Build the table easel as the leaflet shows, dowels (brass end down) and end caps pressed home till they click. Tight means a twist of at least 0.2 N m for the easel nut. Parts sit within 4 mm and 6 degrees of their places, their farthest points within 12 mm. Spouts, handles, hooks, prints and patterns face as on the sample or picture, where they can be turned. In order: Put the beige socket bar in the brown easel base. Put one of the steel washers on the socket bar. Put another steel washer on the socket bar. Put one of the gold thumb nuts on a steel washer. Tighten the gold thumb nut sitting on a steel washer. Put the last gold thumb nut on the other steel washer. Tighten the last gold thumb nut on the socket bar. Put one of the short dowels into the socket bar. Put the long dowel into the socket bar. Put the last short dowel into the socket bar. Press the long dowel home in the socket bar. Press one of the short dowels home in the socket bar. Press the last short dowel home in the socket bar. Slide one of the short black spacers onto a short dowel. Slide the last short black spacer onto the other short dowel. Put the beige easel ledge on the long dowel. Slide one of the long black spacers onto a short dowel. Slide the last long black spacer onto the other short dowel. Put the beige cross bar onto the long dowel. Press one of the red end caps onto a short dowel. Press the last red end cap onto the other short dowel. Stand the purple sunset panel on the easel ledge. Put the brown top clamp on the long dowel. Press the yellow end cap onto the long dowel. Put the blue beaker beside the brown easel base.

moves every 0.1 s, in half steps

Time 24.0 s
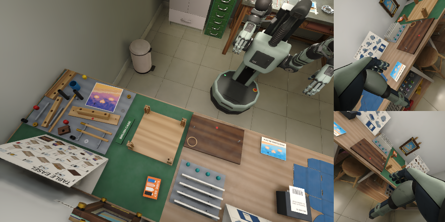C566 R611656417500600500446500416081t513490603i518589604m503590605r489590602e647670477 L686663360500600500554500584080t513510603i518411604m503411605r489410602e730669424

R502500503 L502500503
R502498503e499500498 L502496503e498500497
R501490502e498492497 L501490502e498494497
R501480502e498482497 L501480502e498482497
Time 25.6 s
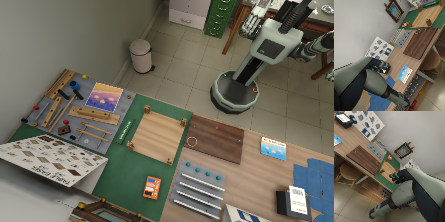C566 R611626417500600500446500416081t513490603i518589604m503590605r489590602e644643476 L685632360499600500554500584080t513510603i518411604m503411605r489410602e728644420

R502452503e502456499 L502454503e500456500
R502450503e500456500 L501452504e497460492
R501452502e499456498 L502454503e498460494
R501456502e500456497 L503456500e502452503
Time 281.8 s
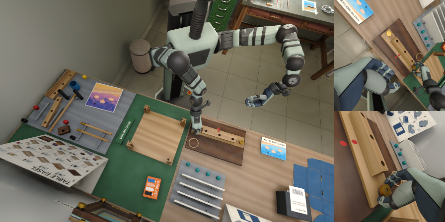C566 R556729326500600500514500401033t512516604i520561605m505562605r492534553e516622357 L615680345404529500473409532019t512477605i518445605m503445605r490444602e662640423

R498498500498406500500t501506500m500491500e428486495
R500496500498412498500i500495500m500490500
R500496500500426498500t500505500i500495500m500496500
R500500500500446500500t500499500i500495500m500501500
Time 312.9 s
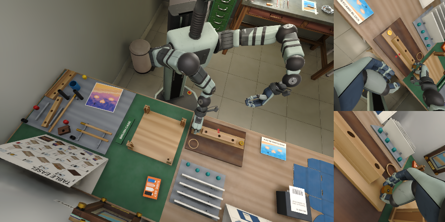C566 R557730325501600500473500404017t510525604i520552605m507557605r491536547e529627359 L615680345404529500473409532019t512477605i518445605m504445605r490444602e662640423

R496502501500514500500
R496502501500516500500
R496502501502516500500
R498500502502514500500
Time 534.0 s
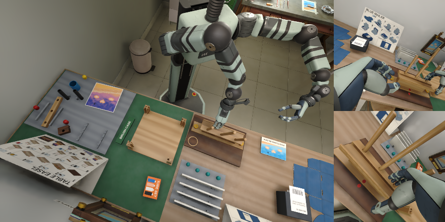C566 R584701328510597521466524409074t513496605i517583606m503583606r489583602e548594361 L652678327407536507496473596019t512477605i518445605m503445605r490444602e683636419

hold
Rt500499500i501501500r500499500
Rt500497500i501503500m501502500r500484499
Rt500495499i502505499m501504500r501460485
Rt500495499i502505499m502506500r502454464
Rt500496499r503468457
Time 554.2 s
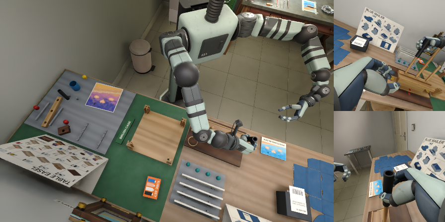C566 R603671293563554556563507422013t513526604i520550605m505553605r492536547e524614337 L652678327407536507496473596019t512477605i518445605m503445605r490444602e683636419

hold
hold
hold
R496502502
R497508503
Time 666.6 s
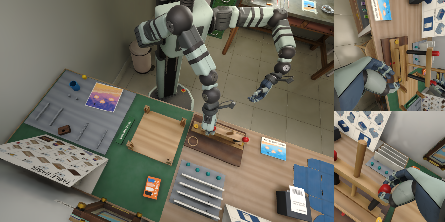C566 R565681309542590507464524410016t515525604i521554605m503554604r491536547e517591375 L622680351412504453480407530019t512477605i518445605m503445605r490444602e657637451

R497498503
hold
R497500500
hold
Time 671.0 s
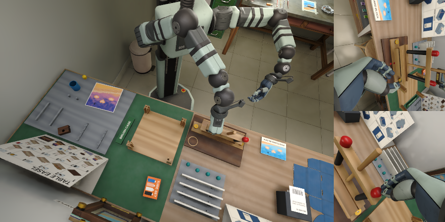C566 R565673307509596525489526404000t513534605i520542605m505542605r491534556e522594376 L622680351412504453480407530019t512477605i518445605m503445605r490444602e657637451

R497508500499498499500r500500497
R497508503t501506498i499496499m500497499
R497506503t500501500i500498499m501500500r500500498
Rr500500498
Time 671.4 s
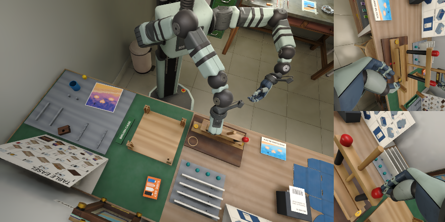C566 R565675307509596525490526404000t513536604i520541605m504540605r491534553e522594375 L622680350412504453480407530019t512477605i518445605m503445605r490444602e657637451

Rt500502499r500500498
Rr500501498
Ri500501500r500501499
R496500502497500500500
R497504503497502500500t500503499
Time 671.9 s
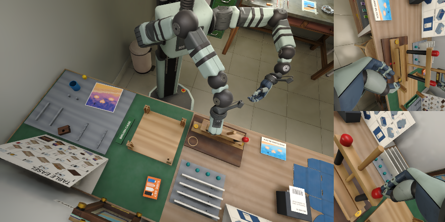C566 R565675307509597524490525404000t512534604i520540605m505541605r491535550e522594375 L622680350412504453480407530019t512477605i518445605m503445605r490444602e657637451

R497508503
R497508503e497508489
R497510503e494508486
R499514504t500504498m500498499r500500501e498510487
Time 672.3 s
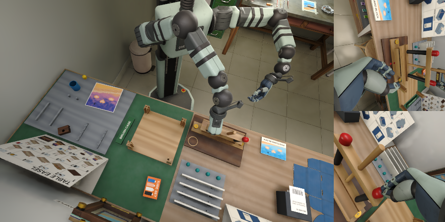C566 R565676307510597523489524404000t512534604i520540605m505541605r491535550e521595374 L622679351412504453480407530019t512477605i518445605m503445605r490444602e657637451

R499518507t502517492i499494497m499492495e502510491
R499522507t504528485i497489494m499487492r500500499
R499526507t505530482i496488493m499486491r500501498
R499528507
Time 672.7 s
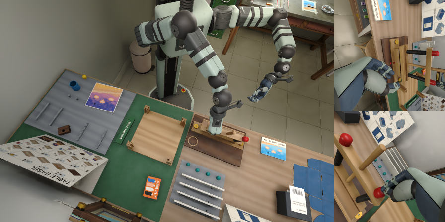C566 R565677307511597522489524403000t511540602i518538604m504538603r491535550e521595374 L622679351412504453480407530019t512477605i518445605m503445605r490444602e657637451

R498532509t505525484i498488493r500501498
R498536511r500501498
R499500499500500500500
R497500500501500501500t505526485i497488494
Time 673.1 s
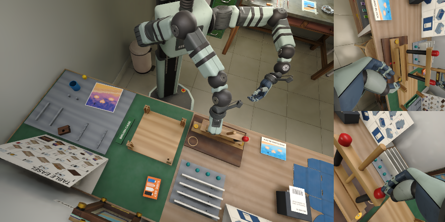C566 R565677307510597522489523403000t512540602i518538604m505539603r491536548e521595374 L622679351412504453480407530019t512477605i518445605m503445605r490444602e657637450

R496502499501500501500
Ri497487493
Rt505526484
hold
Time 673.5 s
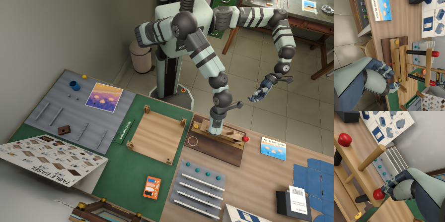C566 R565677307510597523489524404000t512541602i519538604m505539604r491536547e521595374 L622680351412504453480407530019t512477605i518445605m503445605r490444602e657637451

R497502503
Rt504524484i497488493m498488492r500500499
R496498504t502517490i498492497m498492495r500501498
R494494503t501509495i500496499m498496498
R496484499t499501498i502500500m498499500r500501498
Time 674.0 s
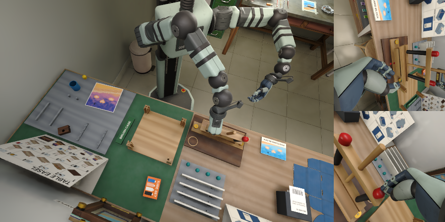C566 R565677307510597523489524404000t514540602i521539605m506540604r491537546e521594374 L622680350412504453480407530019t512477605i518445605m503445605r490444602e657637451

R494472495t498496500i501503501m498502502r499500500
R493464493t499497500m500502502r500499502
R493464493t499498500m500502501r500498504
R494470495
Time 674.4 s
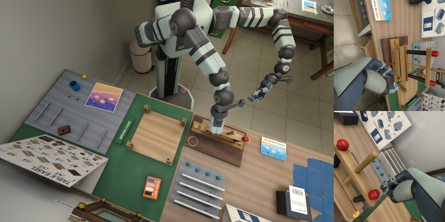C566 R564670306510597523489524404000t512538602i521540605m504540605r491536547e520593375 L622680351412504453480407530019t512477605i518445605m503445605r490444602e657637451

R496478496r500499503
hold
hold
R497498503
hold
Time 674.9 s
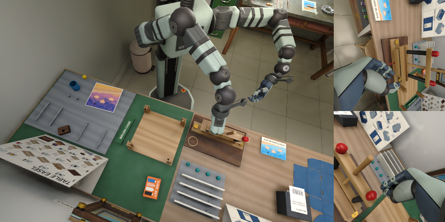C566 R564668305510597523489524404000t512538601i521541605m503540605r491535550e519592375 L622680350412504453480407530019t512477605i518445605m503445605r490444602e657637451

hold
hold
Re494508486
hold
Re491510481
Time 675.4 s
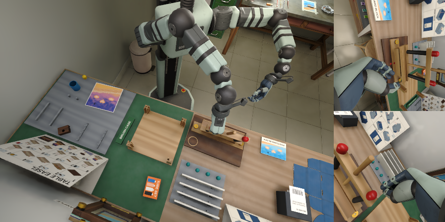C566 R564667305510597523489524404000t512538601i521541605m503540605r491535550e518592374 L622680351412504453480407530019t512477605i518445605m503445605r490444602e657637451

hold
hold
Ri500501500
hold
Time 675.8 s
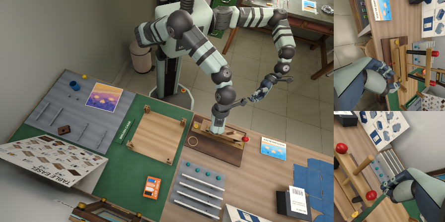C566 R564668305510597523489524404000t512538601i521540605m503540605r491535550e517593373 L622680351412504453480407530019t512477605i518445605m503445605r490444602e657637451

hold
Ri500501500 B498498497
B493492489
B485483476
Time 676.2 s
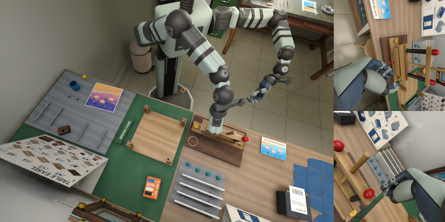C566 R560668305510597523487524404000t512537602i520539605m503540605r491535550e515593373 L619680349411504455481407530019t512477605i518445605m503445605r490444602e655637450

Rt499499500 B477473463
Ri501502501 B469466452
B463459443
B458455437
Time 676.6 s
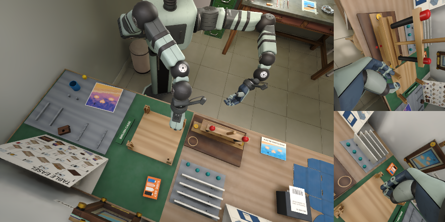C566 R517667310514597521473524407000t512537601i521541605m503540605r491535550e487592383 L582679345405505469485407533019t512477605i518445605m503445605r490444602e637637440

B455453432
B453452430
B454452430
B457454433
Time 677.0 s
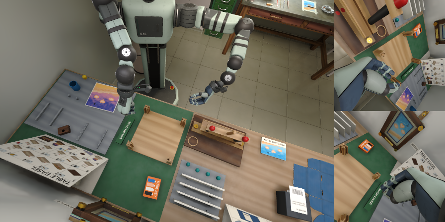C566 R464667327518597518454524414000t512537601i521541605m503540605r491535550e449593405 L535679348401504489492407535019t512477605i518445605m503445605r490444602e607637430

Ri500499500 B461458439
B466463448
B472469457
Ri499499500 B480478468
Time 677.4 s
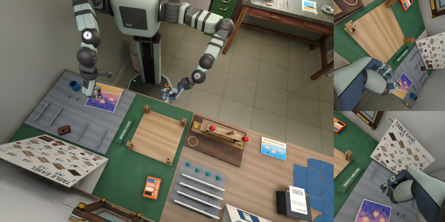C566 R427667346520597515442524422000t512537601i522541605m503540605r491535550e423593426 L500679357400505504497407536019t512477605i518445605m503445605r490444602e583637426

B489487481
hold
hold
hold
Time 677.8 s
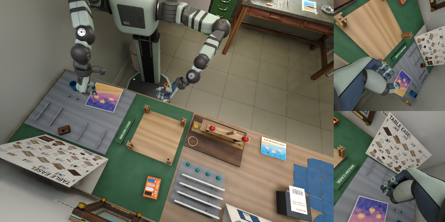C566 R423668348520597515441524423000t512537601i521540605m503540605r491535550e418593431 L497680357400504506498407536019t512477605i518445605m503445605r490444602e577637426

hold
hold
hold
hold
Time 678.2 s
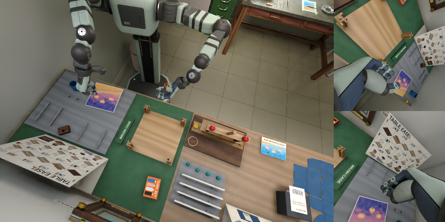C566 R423667349520597514440524423000t512537601i521540605m503540605r491535550e418593431 L496679358400505506498407536019t512477605i518445605m503445605r490444602e578637426

hold
hold
L500500502
Rt499501500i501501500
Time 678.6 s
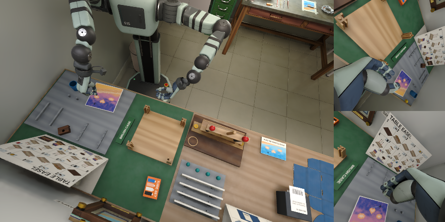C566 R423668349520597515440524423000t512537601i521540605m503540605r491535550e418593431 L497680358400504506498407536019t512477605i518445605m503445605r490444602e578637426

Rt498497501i501504501r500500501
Rt498487503i502515503m500509503r500497507
Rt496468503i502533503m499527505r500500529
Rt498459502i499540501m499538504r498524548
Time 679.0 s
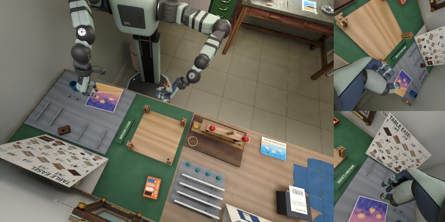C566 R423667349520597515441524423025t509519605i522557609m503556609r492531567e418593431 L497680358400504506498407536019t512477605i518445605m503445605r490444602e578637426

Rt501465499i498537497m499536500r498554544
Ri497520497r498550526
Rt502489497i497513496m500510497r500532505
Ri498507498m501508497r500513498
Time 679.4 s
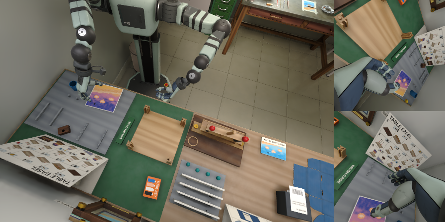C566 R423668349520597515441524423081t511491603i519585606m502585608r489582603e418593431 L497680358400504506498407536019t512477605i518445605m503445605r490444602e578637426

Rt501497499r500509498
hold
Rt501500500 Lt501500500i500498500
Rt501501501 Lt517493499i501490501m500493503r500498500
